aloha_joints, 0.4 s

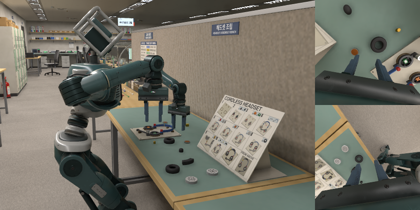R joints 77 120 -54 130 -69 104 -56, 198 -452 239, 0 0 -100, -94 35 0, 39. L joints 100 -5 -110 73 -73 73 -70, 451 -89 81, -1 0 -100, -59 80 0, 49. Torso joints 328. Base. Camera -121 -1472 517, 30 93 -21, 95 -31 0
[1.749, -0.086, -1.927, 1.275, -1.272, 1.275, -1.222, 0.44, 1.349, 2.102, -0.946, 2.267, -1.199, 1.820, -0.969, 0.36, 0.328, 0.000, 0.000, 0.000]

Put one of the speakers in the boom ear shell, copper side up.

[1.627, -0.265, -1.975, 0.908, -1.257, 1.275, -0.990, 0.44, 1.349, 2.102, -0.947, 2.267, -1.198, 1.820, -0.969, 0.36, 0.328, 0.000, 0.000, 0.000]
